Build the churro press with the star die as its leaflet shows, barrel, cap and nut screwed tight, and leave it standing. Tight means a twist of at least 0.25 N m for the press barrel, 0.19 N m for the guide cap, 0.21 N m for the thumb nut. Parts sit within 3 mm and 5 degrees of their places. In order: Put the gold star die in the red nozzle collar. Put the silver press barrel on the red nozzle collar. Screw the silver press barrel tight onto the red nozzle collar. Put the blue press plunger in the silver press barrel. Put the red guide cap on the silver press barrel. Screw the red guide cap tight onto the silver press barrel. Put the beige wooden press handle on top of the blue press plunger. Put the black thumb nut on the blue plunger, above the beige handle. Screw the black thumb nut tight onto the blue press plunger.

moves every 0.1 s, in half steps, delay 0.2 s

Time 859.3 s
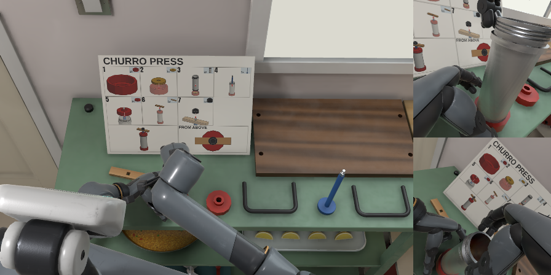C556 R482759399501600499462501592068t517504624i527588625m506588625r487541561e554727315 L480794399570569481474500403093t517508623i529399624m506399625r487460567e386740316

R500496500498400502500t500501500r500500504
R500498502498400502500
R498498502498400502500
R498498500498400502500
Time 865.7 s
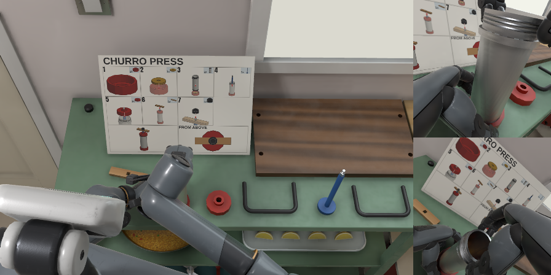C556 R483760398501600500490500599066t517505624i527588625m506587625r487542559e553729314 L482795398570569481474500403064t517493624i527413625m506412624r486457556e388741315

R500496502500400502500r500500504 Li499518499
R500496502500400502500 Lt504467495i499517499m500516498
R498498502498400502500t500501500 Lt504469496i499516500m500515498
R498496500498400502500 Lt503471496i499515499m500514498
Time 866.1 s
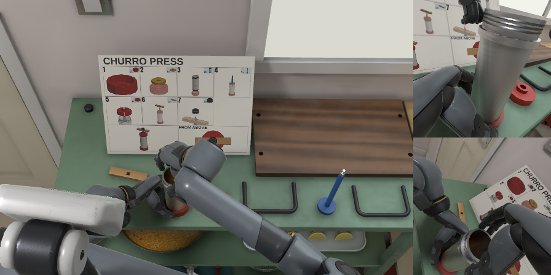C556 R483760398501600500424501565069t517504624i527589625m506589625r487540566e565714321 L482795398570569481474500403064t516493624i527413625m506412624r486457556e389741315

R498496500498400502500e472462563 Lt503473497i499514499m500513498
R498496500498398502500
R498496500498398502500 Lt503474497
R498498500498398502500 Lm500512498
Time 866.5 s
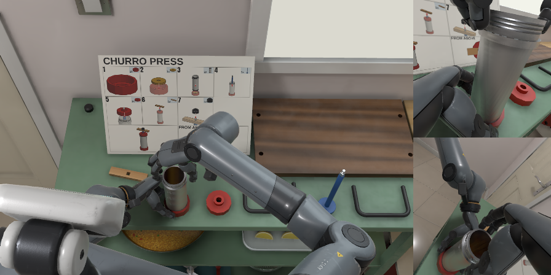C556 R483760398501600500400501497068t517504624i527589625m506589625r487540566e560705335 L482795398570569482474500403064t517493624i527413625m506412625r486457556e389740315

R496498499498398500500 Lt503475497i499513499
R496498499500402500500
R498498498500416500500 Li499513500
R500498498500436500500
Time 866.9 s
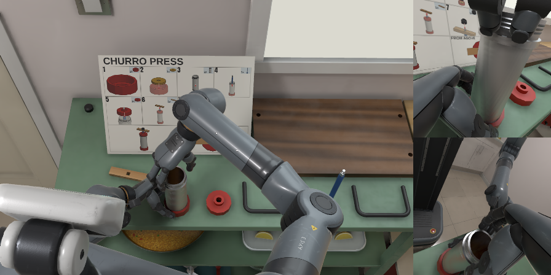C556 R483759398500600500429500429068t517505624i527589625m506589625r487540566e544700348 L482795398570569481474500403064t517493624i527413624m506412624r486457556e389740315

R500498500500466500500
hold
R500498500500498498500 Lt503474497
hold
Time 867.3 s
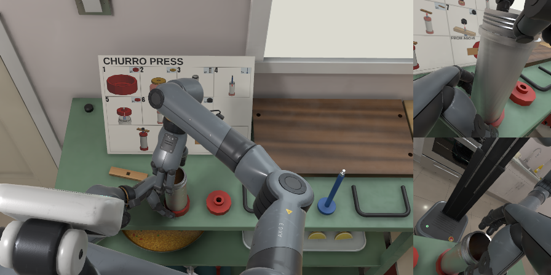C556 R483759398499600500461500408068t517505624i527589625m506589625r487540566e537697351 L482795398570569481474500403064t517493624i527413625m506412624r486457556e389740315

hold
Rt500502500i500497500m500497500
R500500498500502500500t500508500i499492500m500492500 Lt503473497i499514499m500513498
R500500498500506500500t500511500i499488500m500488500
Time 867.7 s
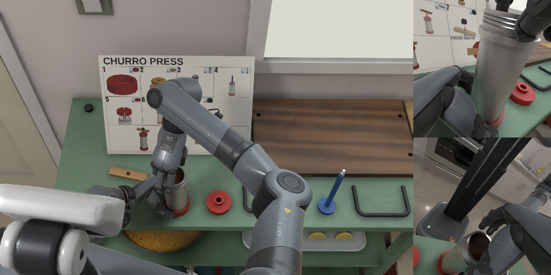C556 R483759398500600500461500408068t517505624i527589625m506589625r487540566e537697351 L482795398570569481474500403064t517493624i527413625m506412624r486457556e389740315

R500500500500510500500t500502500i500498500m500497500
R500500500500522500500t500504500i500499500m500499499
R500500500500540502500t501512499i500497500m500497499r500500498e534506486
R500502500500566500500t501520497i499491499m500492498r500500497
